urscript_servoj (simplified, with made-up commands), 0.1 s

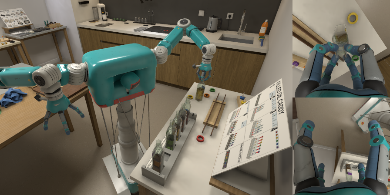R joints 76 100 -52 122 114 -99 -46, 331 -391 1140, 0 0 -100, 0 100 0, 126, tips 0 -73 123, 72 0 123, 0 72 123, -72 0 123. L joints 70 132 -84 128 -73 71 -141, 221 534 1030, 0 -1 -100, -86 -50 1, 18, tips 0 17 123, 17 0 122, 0 -15 122, -15 0 123. Torso joints 473. Base. Camera 974 -358 1627, -72 40 -57, 50 87 -2
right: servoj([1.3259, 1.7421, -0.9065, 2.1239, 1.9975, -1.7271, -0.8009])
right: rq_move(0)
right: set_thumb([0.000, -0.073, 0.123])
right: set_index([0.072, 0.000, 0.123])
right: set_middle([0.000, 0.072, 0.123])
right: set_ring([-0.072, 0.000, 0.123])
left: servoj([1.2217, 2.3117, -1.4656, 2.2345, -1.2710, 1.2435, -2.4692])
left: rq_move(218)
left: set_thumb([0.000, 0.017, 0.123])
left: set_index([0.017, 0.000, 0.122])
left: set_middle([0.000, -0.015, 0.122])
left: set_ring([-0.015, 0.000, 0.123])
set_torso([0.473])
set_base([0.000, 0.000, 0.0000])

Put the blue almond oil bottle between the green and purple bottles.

left: servoj([1.2244, 2.3140, -1.4580, 2.2328, -1.2658, 1.2519, -2.4709])
left: rq_move(248)
left: set_thumb([0.000, -0.002, 0.113])
left: set_index([-0.008, 0.000, 0.108])
left: set_middle([0.000, 0.008, 0.108])
left: set_ring([0.010, 0.000, 0.107])
set_base([0.000, 0.000, 0.0004])
